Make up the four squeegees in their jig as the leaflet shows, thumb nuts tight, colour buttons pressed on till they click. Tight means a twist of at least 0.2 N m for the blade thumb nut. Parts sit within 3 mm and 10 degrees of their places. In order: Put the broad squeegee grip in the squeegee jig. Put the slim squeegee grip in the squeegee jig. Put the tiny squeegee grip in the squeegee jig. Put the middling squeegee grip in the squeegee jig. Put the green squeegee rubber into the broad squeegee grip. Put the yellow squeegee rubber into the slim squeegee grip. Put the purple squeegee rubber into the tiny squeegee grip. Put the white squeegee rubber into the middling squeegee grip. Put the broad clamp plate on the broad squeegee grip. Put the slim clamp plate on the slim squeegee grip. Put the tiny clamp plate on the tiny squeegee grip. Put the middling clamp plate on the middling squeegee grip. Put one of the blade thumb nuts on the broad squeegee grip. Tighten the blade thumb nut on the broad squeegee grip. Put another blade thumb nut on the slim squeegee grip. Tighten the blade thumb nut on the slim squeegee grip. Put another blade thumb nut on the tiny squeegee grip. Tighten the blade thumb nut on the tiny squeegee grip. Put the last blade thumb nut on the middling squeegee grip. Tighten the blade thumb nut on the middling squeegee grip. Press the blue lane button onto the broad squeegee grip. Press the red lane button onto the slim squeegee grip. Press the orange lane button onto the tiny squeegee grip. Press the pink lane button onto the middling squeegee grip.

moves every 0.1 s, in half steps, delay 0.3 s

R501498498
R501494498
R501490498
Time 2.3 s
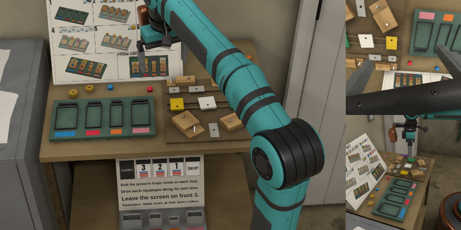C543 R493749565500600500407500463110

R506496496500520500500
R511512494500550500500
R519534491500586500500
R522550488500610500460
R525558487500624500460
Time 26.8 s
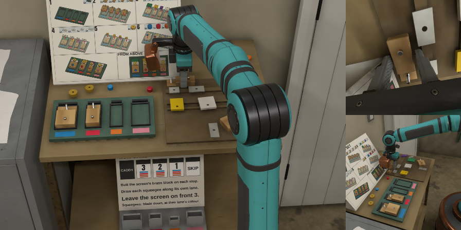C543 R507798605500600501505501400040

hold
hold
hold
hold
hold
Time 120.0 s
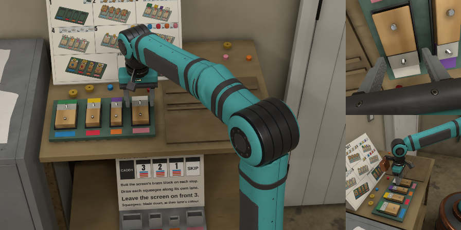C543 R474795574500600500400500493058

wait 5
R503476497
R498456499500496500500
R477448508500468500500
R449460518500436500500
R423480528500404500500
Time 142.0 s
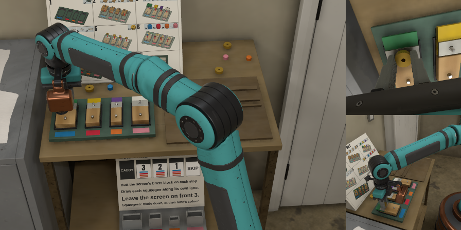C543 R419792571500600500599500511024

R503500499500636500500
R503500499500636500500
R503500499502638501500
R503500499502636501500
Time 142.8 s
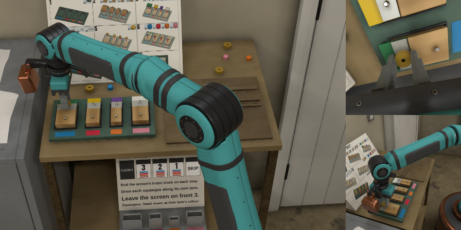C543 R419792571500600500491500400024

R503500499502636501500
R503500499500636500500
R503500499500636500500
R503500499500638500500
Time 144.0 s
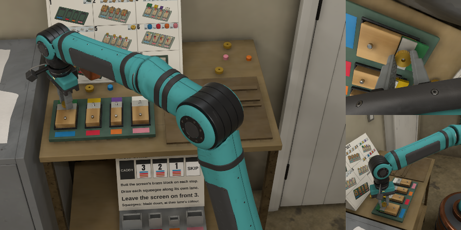C543 R419792571500600500447500585024

R503500499500570500500
hold
hold
hold
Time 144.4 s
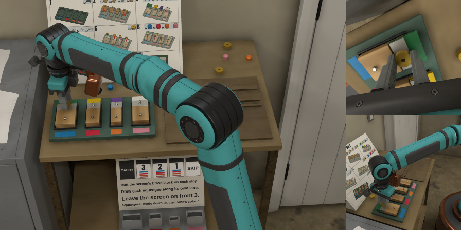C543 R419792571500600500513500599024

R503500499500500500515
R503500499500500500510
hold
hold
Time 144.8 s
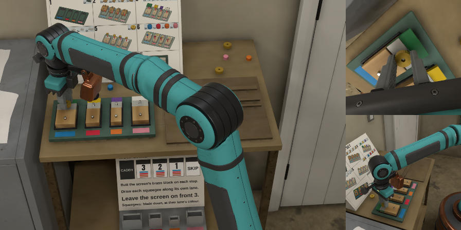C543 R419792571500600500536500593024

R503496499500498500500
R503496499500466500500
R503496499500420500500
R503496499500382500500
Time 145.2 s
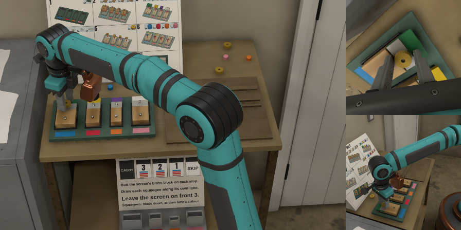C543 R419793571500600500536500593034

R503496499500366500500
R501496498500364500500
R501498498500364500500
R503498499500364500500
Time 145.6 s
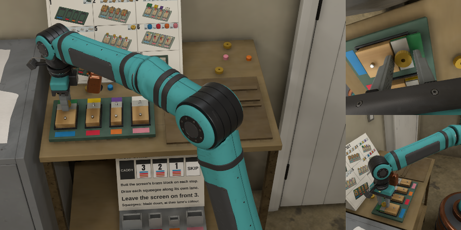C543 R419792571500600500489500599034

R503498499499364502500
R503496499499362502500
R503496499501362503500
R503496499502362501500
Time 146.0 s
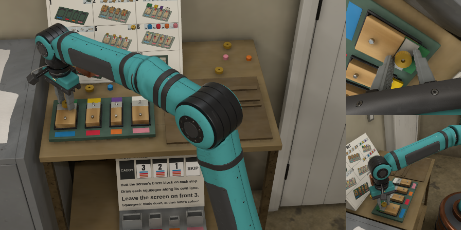C543 R419793571501600500419501559034

R503496499502364501500
R503496499500364500500
R503496499500364500500
R503496499500364500500
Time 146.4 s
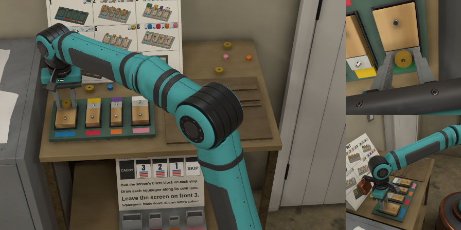C543 R419792571500600500402500479034

R503496499500364500500
R503498499499364502500
R503498499499364502500
R503498499499364502500
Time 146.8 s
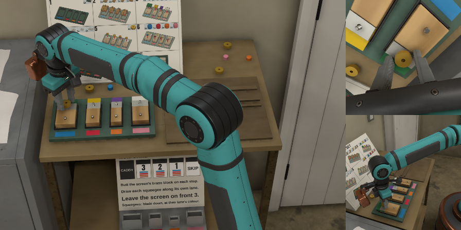C543 R419792571500600500449500414034

R503496499500362500500
R503496499500362500500
R503496499500364500500
R503496499500364500500
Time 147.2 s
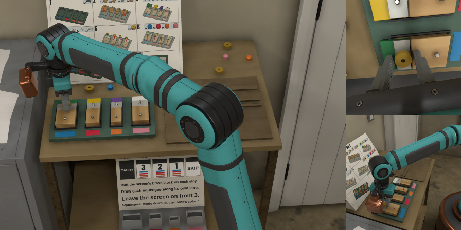C543 R419792571500600500519500402034

R503496499500364500500
R502498501500364500500
R502498501500374500500
R503498499500392500500
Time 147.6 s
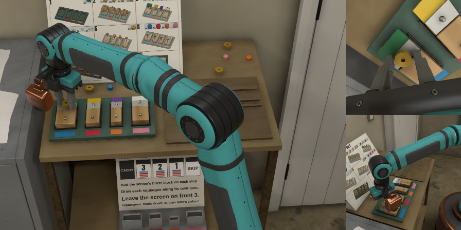C543 R419792571500600500591500458034

R503496499501424498500
R503496499501458498500
hold
hold
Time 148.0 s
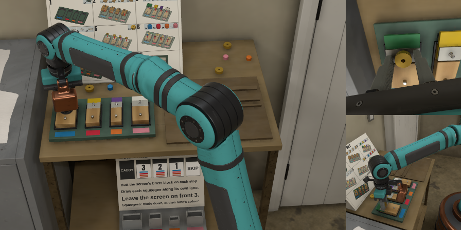C543 R419792571499600500595501530034

hold
R501496498499502502466
hold
R503498499500500500500
hold
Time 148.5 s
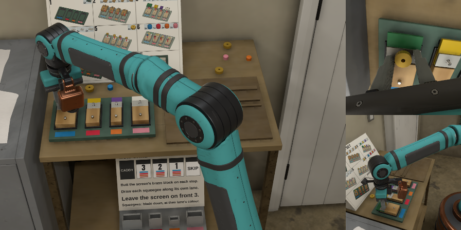C543 R419792571500600500591500541034

R503498499500506500500
R503498499500546500500
R503498499500592500500
R503498499500626500500
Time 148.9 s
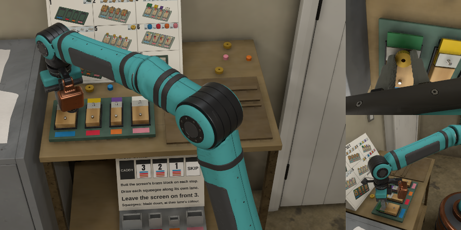C543 R419792571500600500591500541024

R503498499500634500500
R503498499502636501500
R503500499502636501500
R503500499502638501500
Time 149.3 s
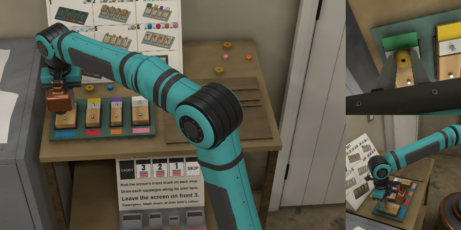C543 R419792571500600500600500498024

R503500499500636500500
R503500499500636500500
R503500499500636500500
R503500499502638501500
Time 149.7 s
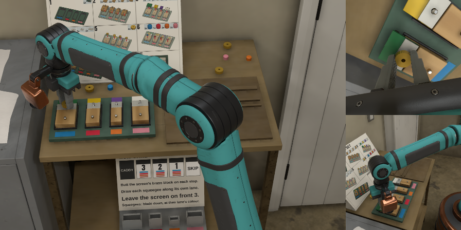C543 R419792571500600500574500433024

R503500499502638501500
R503500499502636501500
R503500499500636500500
R503500499500636500500
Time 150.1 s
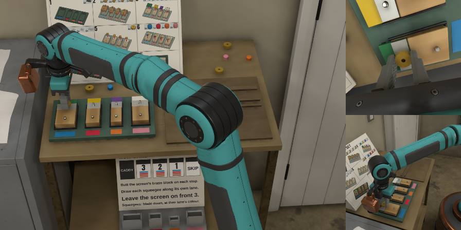C543 R419792571500600500489500401024

R503500499500638500500
R503500499500636500500
R503500499500636500500
R503500499500636500500
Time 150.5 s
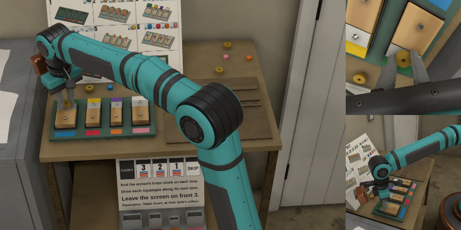C543 R419792571500600500419500441024

R503500499500638500500
R503500499500638500500
R503500499500636500500
R503500499500636500500
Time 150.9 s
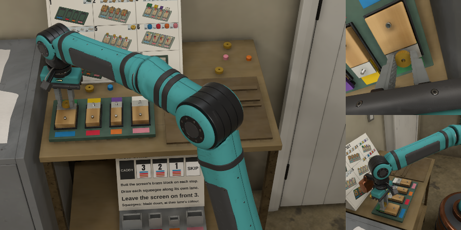C543 R419792571500600500402500520024

R503500499500636500500
R503500499500636500500
R503500499500622500500
R503500499500602500500
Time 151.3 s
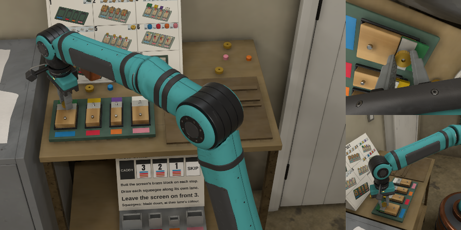C543 R419792571500600500449500586024

R503500499500566500500
hold
hold
hold
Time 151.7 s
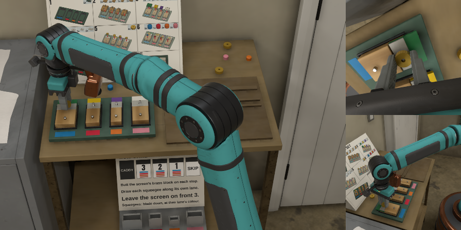C543 R419792571500600500522500598024

R503500499500500500515
R503500499500500500510
R503498499500496500500
R503496499500462500500
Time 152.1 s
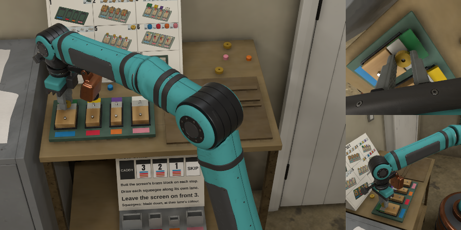C543 R419792571500600500536500593024

R503496499500416500500
R503496499500380500500
R503496499500366500500
R503496499500364500500
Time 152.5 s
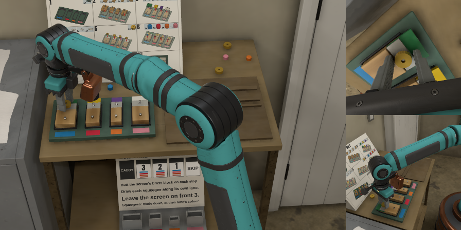C543 R419793571500600500535500594034

R503498499500362500500
R503498499500362500500
R503496499501362503500
R503496499501364503500
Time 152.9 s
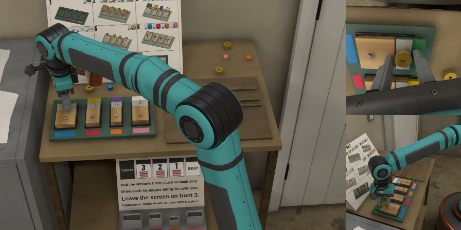C543 R419793571500600500458500591034

R503496499501364503500
R503498499500364500500
R503496499500364500500
R503496499500364500500
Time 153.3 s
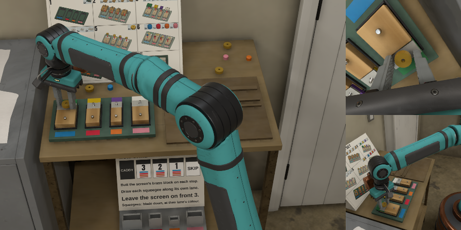C543 R419793571500600500404500529034

R503496499500364500500
R503496499500362500500
R503498499499362502500
R503496499499364502500
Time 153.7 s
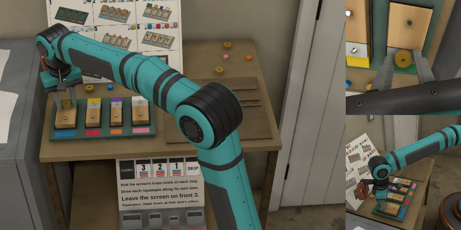C543 R419793571500600500414500449034

R503496499499364502500
R503496499500364500500
R503498499500364500500
R503498499500364500500
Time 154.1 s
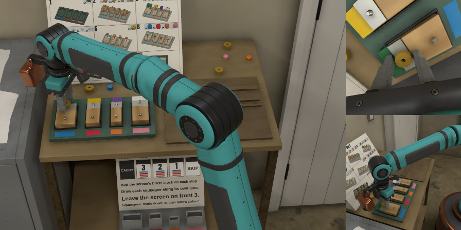C543 R419793571500600500481500402034

R501498498500364500500
R501496498500362500500
R503496499500362500500
R503496499500364500500
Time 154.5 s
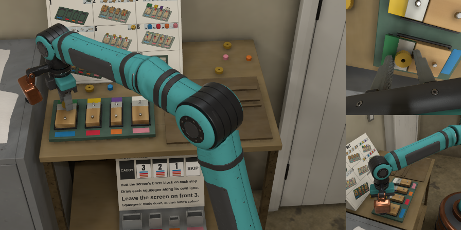C543 R419793571500600500559500419034

R503496499500376500500
R503498499500394500500
R503498499500428500500
R503498499500462500500
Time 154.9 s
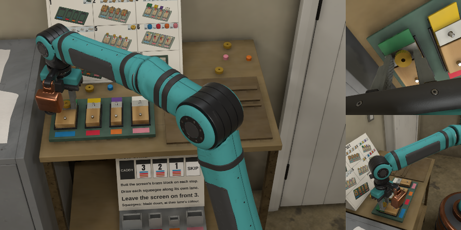C543 R419792571500600500600500490034

hold
hold
hold
R503496499500500500466
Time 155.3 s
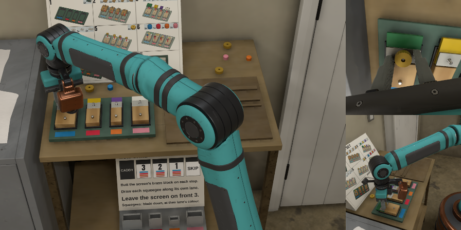C543 R419793571500600500592500539034

hold
hold
hold
R503496499500512500500
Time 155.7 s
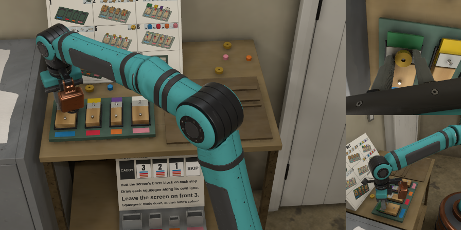C543 R419792571500600500591500541024

R503496499500550500500
R503498499500594500500
R503498499500624500500
R503498499500634500500
R503498499500634500500
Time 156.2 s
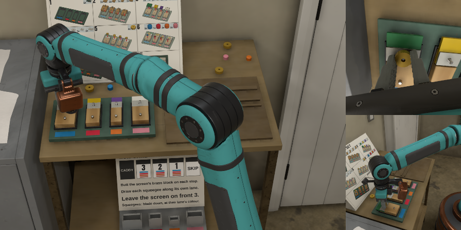C543 R419792571500600500593500538024

R503498499500636500500
R503498499500636500500
R503498499500636500500
R503498499500634500500
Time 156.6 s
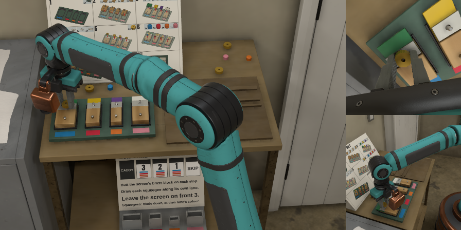C543 R419792571500600500594500467024

R503498499500634500500
R503498499500634500500
R503498499502636501500
R503498499502636501500
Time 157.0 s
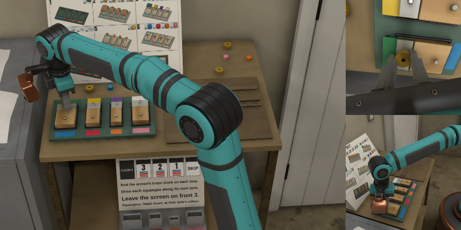C543 R419793571500600500540500408024

R503498499502636501500
R503498499500634500500
R503500499500634500500
R503500499500634500500
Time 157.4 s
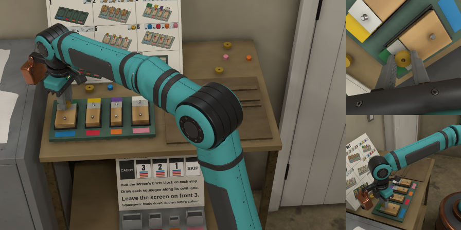C543 R419793571500600500451500413024

R503498499500636500500
R503500499500636500500
R503500499500636500500
R503500499500634500500
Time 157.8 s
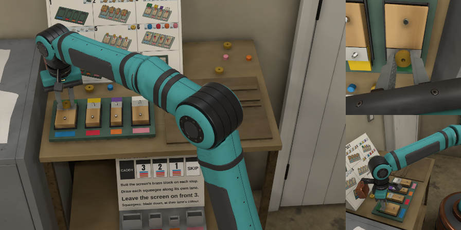C543 R419793571500600500403500477024

R503498499500634500500
R501498498500630500500
R501498498500614500500
R501498498500590500500
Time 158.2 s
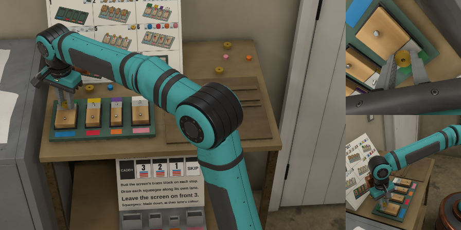C543 R419793571500600500412500547024

R503498499500568500500
R503498499500554500500
R503498499500536500500
hold
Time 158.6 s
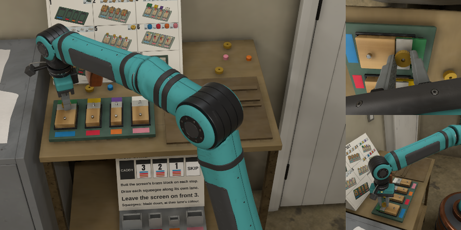C543 R419793571500600500473500596024

hold
hold
R503498499500502500515
R503498499500502500509
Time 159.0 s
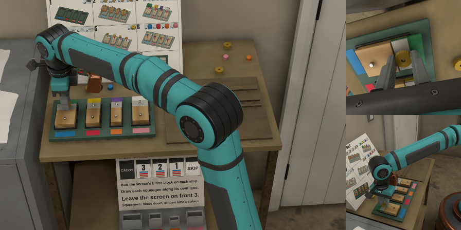C543 R419793571500600500496500600025

hold
hold
hold
hold
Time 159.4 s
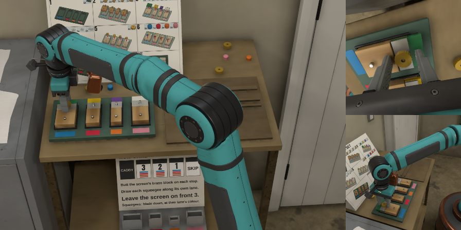C543 R419793571500600500497500600040

R503480499
R502466501500494500500
R506462507500470500500
R508472512500440500500
R511484520500410500500
